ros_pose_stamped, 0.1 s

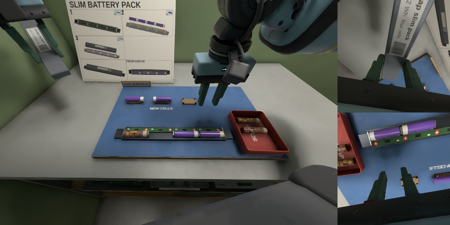R 442 -176 88, 1 0 -100, 17 99 0, 30. L 616 230 179, 0 -1 -100, 48 -88 1, 39. Base. Head -13 49. Camera 238 -17 303, 64 -14 -75, -22 -98 0
right_pose: {position: {x: 0.4419, y: -0.1764, z: 0.0876}, orientation: {x: 0.084, y: 0.996, z: -0.001, w: 0.006}}
right_gripper: {position: 0.0300}
left_pose: {position: {x: 0.6160, y: 0.2296, z: 0.1790}, orientation: {x: 0.969, y: 0.247, z: -0.001, w: 0.007}}
left_gripper: {position: 0.0393}
base: {forward: 0.0000, left: 0.0000, turn_left: 0.000}
head: {pan: -0.220, tilt: 0.851}

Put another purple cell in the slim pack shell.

right_pose: {position: {x: 0.4636, y: -0.1486, z: 0.0876}, orientation: {x: 0.286, y: 0.958, z: 0.002, w: 0.006}}
left_pose: {position: {x: 0.6161, y: 0.2297, z: 0.1789}, orientation: {x: 0.969, y: 0.247, z: -0.001, w: 0.007}}
left_gripper: {position: 0.0259}
base: {forward: -0.0002, left: -0.0001, turn_left: 0.000}
